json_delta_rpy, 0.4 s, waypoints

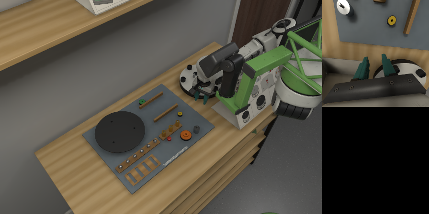R 722 33 81, 1 0 -100, 89 45 1, 37. Base. Camera 53 664 1120, 55 -32 -77, -52 -85 -1

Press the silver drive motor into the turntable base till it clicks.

{"arm": {"position": {"x": -75.8, "y": 68.6, "z": 3.1}, "rotation": {"roll": 0.1, "pitch": 0.3, "yaw": 12.6}, "grip": 0.44}, "base": {"forward": -0.1, "left": -0.3, "turn_left": 0.0}}
